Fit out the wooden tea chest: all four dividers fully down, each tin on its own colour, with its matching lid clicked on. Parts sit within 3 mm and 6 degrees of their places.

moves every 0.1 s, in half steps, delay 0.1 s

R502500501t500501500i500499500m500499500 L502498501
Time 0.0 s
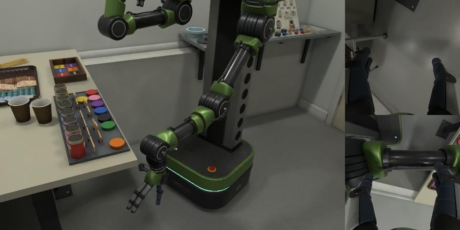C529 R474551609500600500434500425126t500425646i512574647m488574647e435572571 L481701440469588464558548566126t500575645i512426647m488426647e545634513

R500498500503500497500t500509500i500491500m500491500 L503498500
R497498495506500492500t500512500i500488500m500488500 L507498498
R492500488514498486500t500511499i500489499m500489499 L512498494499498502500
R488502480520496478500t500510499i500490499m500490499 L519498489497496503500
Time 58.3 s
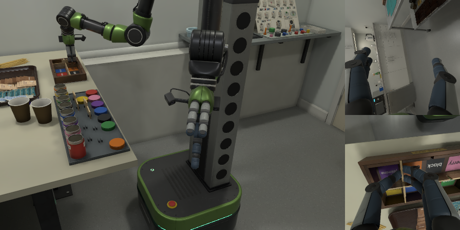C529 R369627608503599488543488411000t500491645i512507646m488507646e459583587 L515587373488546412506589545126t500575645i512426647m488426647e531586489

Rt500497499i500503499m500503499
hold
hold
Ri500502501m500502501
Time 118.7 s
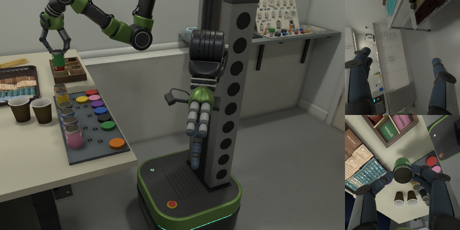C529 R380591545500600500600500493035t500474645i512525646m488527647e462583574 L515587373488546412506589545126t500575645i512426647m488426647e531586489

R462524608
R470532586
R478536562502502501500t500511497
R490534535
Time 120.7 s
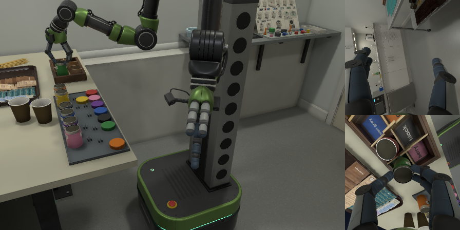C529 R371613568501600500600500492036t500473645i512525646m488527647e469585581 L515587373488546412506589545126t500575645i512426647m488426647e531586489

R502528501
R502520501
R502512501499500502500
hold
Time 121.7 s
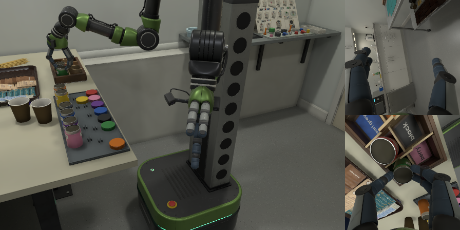C529 R371618568500600500600500492035t500474645i512525646m488527646e471585582 L515587373488546412506589545126t500575645i512426647m488426647e531586489

hold
hold
R502500501t500513497i500491498m500488497
Rt500505499i500496499m500495499
R503502500t500499500i500501500m500501500
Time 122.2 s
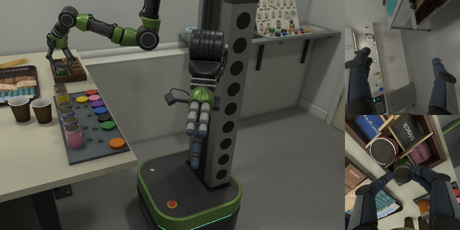C529 R371618568500600500600500492035t500473645i512525646m488527646e471585582 L515587373488546412506589545126t500575645i512426647m488426647e531586489

Rt500498500i500502500m500502500
Rt500498500i500503500m500503500
Rt500497500i500504500m500504500
Rt500495500i500506500m500505500
Rt500495500
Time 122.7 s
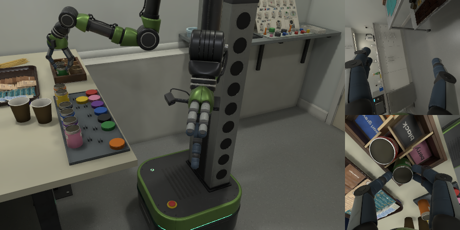C529 R372619568500600500600500492042t500470645i512528646m488530646e471585582 L515587373488546412506589545126t500575645i512426647m488426647e531586489

Rt500497500m500502500
hold
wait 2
R502496501
R502490501i500501501
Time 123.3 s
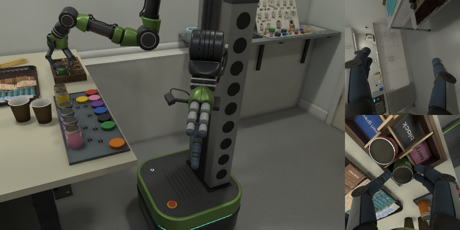C529 R372619568500600500600500492050t500465645i512533646m488533646e471585582 L515587373488546412506589545126t500575645i512426647m488426647e531586489

R502480501
R500464500
R500446500
R504438485500504500500
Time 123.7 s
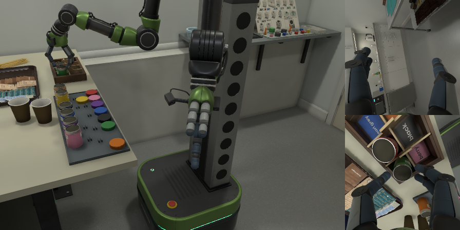C529 R372615568500600500600500492051t500465645i512534647m488533646e471585582 L515587373488546412506589545126t500575645i512426647m488426647e531586489

R513438467500508500500
R524450438500514500500
R534460409500518500500
R540472389500520500500
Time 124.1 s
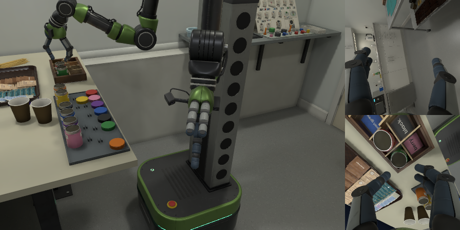C529 R374605561500600500599500487051t500465645i512534647m488533646e468585580 L515586373488546412506589545126t500575645i512426647m488426647e531586489

R545480377500522500500
R546490373498524499500
R547496371498524499500
R547500371498524499500
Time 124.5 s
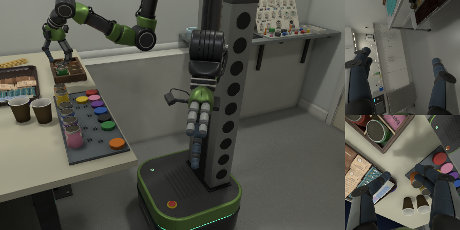C529 R381602540500600500596500473051t500465645i512534647m488533646e466584575 L515587373488546412506589545126t500575645i512426647m488426647e531586489

R547506371500522500500
R544514374500522500500
R543522383500520500500
R535530405498518499500
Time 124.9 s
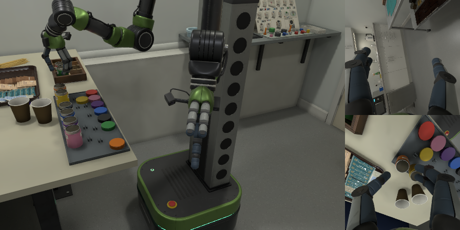C529 R389604517499600500592501460051t500465645i512534647m488533646e463582566 L515587373488546412506589545126t500575645i512426647m488426647e531586489

R528538430498516499500
R517538460
R508532483
R503520497
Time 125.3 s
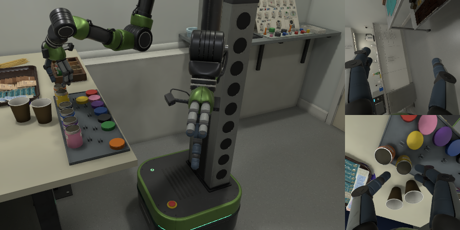C529 R393610505500600500588500452051t500465645i512534647m488533646e462580559 L516587372488546412506589545126t500575645i512426647m488426647e531586489

hold
hold
hold
R500504503
R502510501
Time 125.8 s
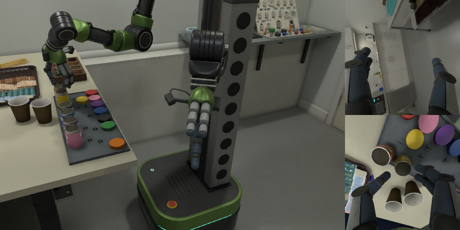C529 R393612505500600500588500452051t500465645i512534647m488533646e463581559 L516587372488546412506589545126t500575645i512426647m488426647e531586489

R502520501
R502528501
R502530501
R502528501
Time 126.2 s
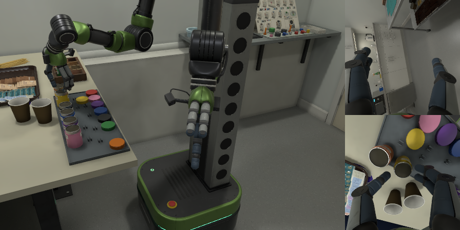C529 R393615505500600500588500452051t500465645i512534647m488533646e463581560 L516587372488546412506589545126t500575645i512426647m488426647e531586489

R500520500
R499512502
hold
hold
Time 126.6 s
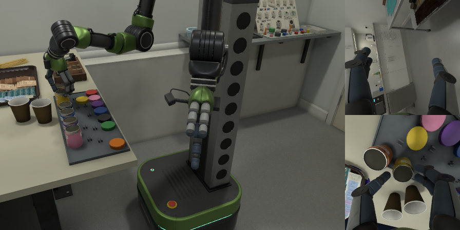C529 R393619504500600500588500453051t500465645i512534647m488533646e464581560 L516587372488546412506589545126t500575645i512426647m488426647e531586489

hold
Rt500504501i500495500m500496501
Rt500511501i500488500m500489501
Rt500504500i500497500m500497500
Rt500503500i500497500m500497500
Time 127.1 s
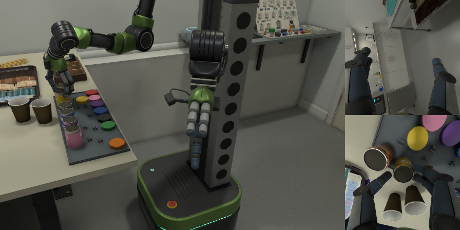C529 R393619505500600500588500453043t500470646i512529647m488530647e464581561 L516587372488546412506589545126t500575645i512426647m488426647e531586489

R502500501t500506498i500496499m500496499
Rt500512497i500491498m500490498
Rt500518494i500486496m500486496
Rm500486496
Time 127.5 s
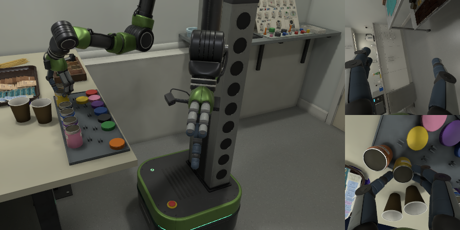C529 R393619504500600500588500453037t500473645i512527647m488527647e464581561 L516587372488546412506589545126t500575645i512426647m488426647e531586489

R502498501i500486496
R500490503
R500480503
R500458503
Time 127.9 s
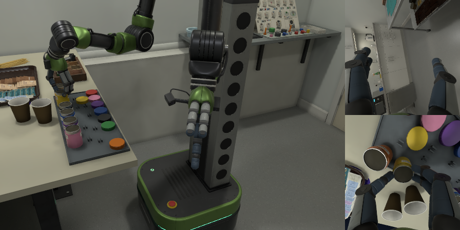C529 R393619505500600500588500453035t500474645i512527647m488527647e464581560 L515587372488546412506589545126t500575645i512426647m488426647e531586489

R502438501
R502416501
R500406503
R495412516
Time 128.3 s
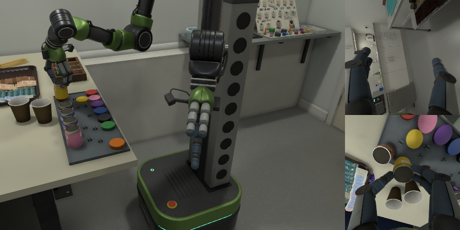C529 R393608505500600500588500453035t500474645i512526647m488527647e462580559 L516587372488546412506589545126t500575645i512426647m488426647e531586489

R487428536500502500500
R475450567
R463464594
R456474616500502500500
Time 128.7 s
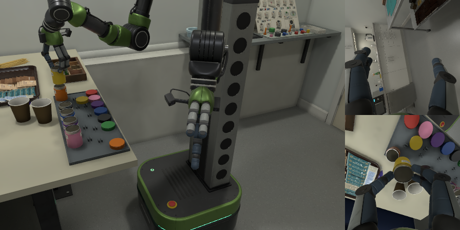C529 R390596511500600500588500452035t500474645i512526647m488527647e460579558 L516587372488546412506589545126t500575645i512426647m488426647e531586489

R451480628
R449486631500504500500
R449490631
R449492631
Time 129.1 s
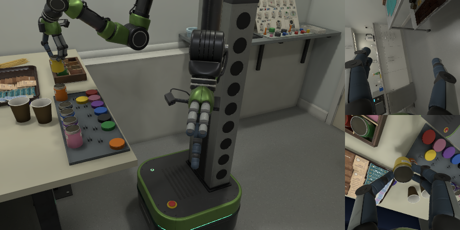C529 R382593533500600499587499451035t500474645i512526647m488527647e459581566 L515587373488546412506589545126t500575645i512426647m488426647e531586489

R450494629502502501500
R449496631
R449498631502504501500
R451500632
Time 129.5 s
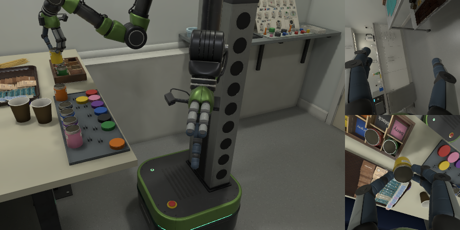C529 R373592556500600499586499450035t500474645i512526647m488527647e457582573 L515587373488546412506589545126t500575645i512426647m488426647e531586489

R452502631
R450504629502502501500
R450506629
R450510629500504500500
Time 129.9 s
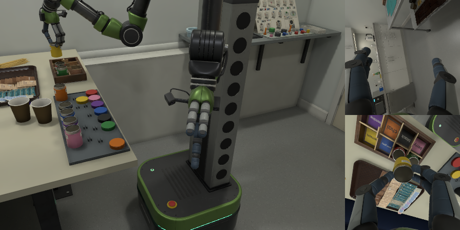C529 R364593578500600500586499448035t500474645i512526647m488527647e453581579 L515587373488546412506589545126t500575645i512426647m488426647e531586489

R451514628
R452520621
R458526607502502501500
R470536579
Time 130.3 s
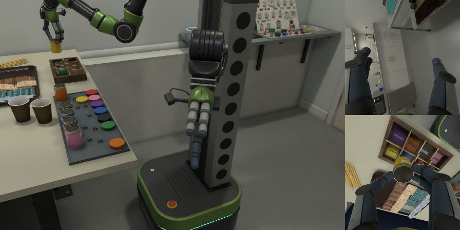C529 R355596600501600499585499447035t500474645i512526647m488527647e447579586 L515586373488546412506589545126t500575645i512426647m488426647e531586489

R483544550
R494540523
R500532510t500514496m500486496
R502518501
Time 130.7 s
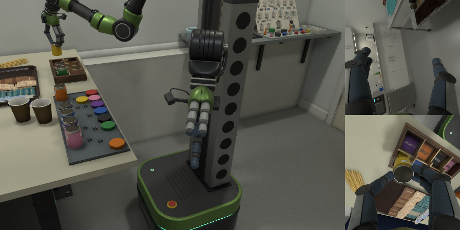C529 R352603609501600500584499446035t500474645i512526647m488527647e446578589 L515586373488546412506589545126t500575645i512426647m488426647e531586489

hold
hold
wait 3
R504498498
R503496497
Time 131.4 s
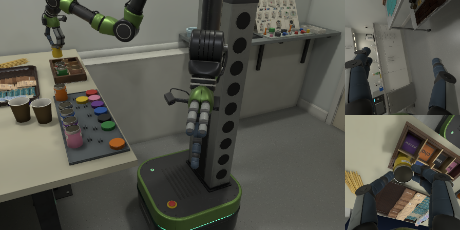C529 R352605609501600500584500446035t500474645i512526647m488527647e447579589 L515586373488546412506589545126t500575645i512426647m488426647e531586489

hold
hold
R503498500
hold
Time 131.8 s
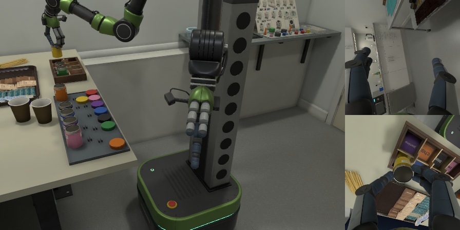C529 R352605608501600500584500446035t500474645i512526647m488527647e447579589 L515586373488546412506589545126t500575645i512426647m488426647e531586489

hold
R500502500497500500500
R500506500496500499500
R500518500496500499500
R500530500497500497500
R502542501
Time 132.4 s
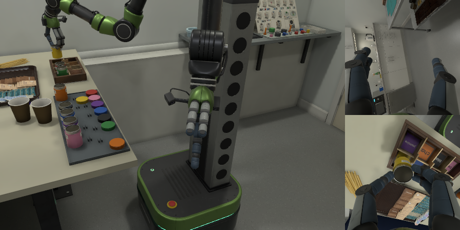C529 R352606608501600498584498446035t500474645i512526647m488527647e447579589 L515586373488546412506589545126t500575645i512426647m488426647e531586489

R502544501
R503542500
R503536500499500502500
R503528500
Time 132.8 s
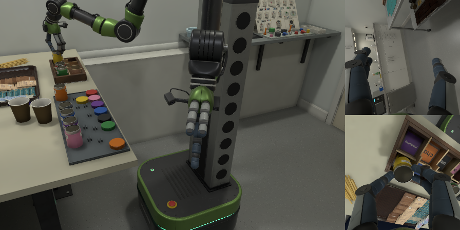C529 R352613608502600497584497446035t500474645i512526647m488527646e448579589 L515586373488546412506589545126t500575645i512426647m488426647e531586489

R503522500
R500516500
hold
R502504501
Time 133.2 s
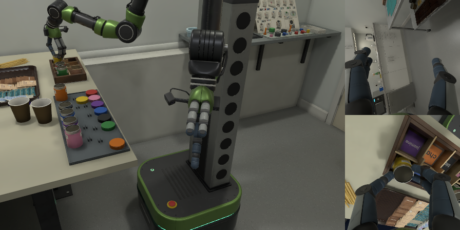C529 R352618608502600497584497446035t500474645i512526647m488527646e449580589 L515586373488546412506589545126t500575645i512426647m488426647e531586489

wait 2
Rt500507498i500493498m500493498
R503500500t500501500i500500501m500500501
Rt500499500i500502500m500502500
Rt500498500i500503500m500503500
Rt500497500i500503500m500504500
Rt500494500i500505500m500505500
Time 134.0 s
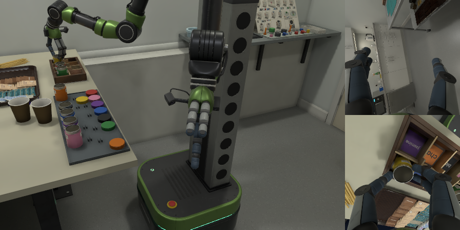C529 R352618608501600497584497446040t500472645i512529647m488529647e450580589 L515587373488546412506589545126t500575645i512426647m488426647e531586489

Rt500494501
hold
hold
hold
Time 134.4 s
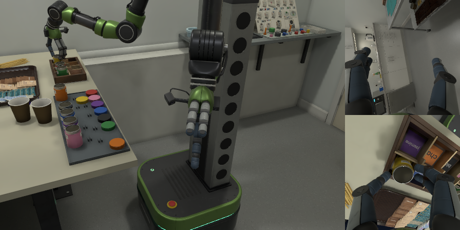C529 R352619608502600497584497446051t500465646i512533647m488533647e450580589 L515586373488546412506589545126t500575645i512426647m488426647e531586489

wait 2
R500492500
R500484500
R502468501
R503450500
R507440488
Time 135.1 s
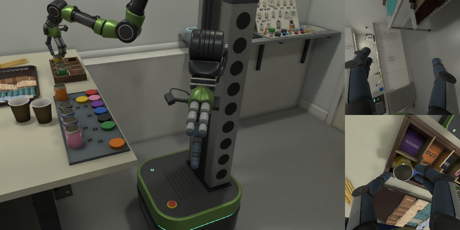C529 R352616608501600497584497446051t500465646i512533647m488533647e449579589 L515586373488546412506589545126t500575645i512426647m488426647e531586489

R515442468500498500500
R528454440500496500500
R540466412500494500500
R549476391501492498500
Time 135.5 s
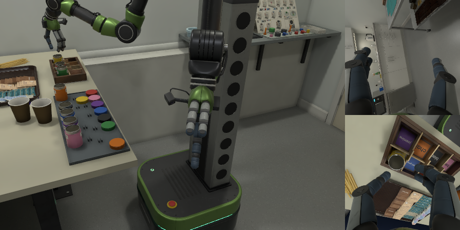C529 R354606602501600497585498448051t500465646i512533647m488533647e449579588 L515586373488546412506589545126t500575645i512426647m488426647e531586489

R554482379500492500500
R554486374500492500500
R556488373500492500500
R556490373500492500500
